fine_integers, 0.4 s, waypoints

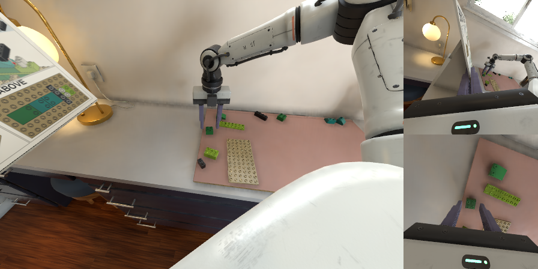R 502 -292 54, 0 0 -100, -49 -87 0, 54. L 317 329 385, 66 -72 -22, -56 -66 50, 3. Base. Camera 140 -41 440, 61 -36 -71, -50 -86 0
50231,-29185,5402,30367,-7944,1,5386,31657,32907,38487,19611,-2880,12217,273,0,0,0

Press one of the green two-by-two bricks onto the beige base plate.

50244,-29173,3270,30441,-7969,7,1386,31666,32898,38605,19484,-2856,12301,21,1,-2,0
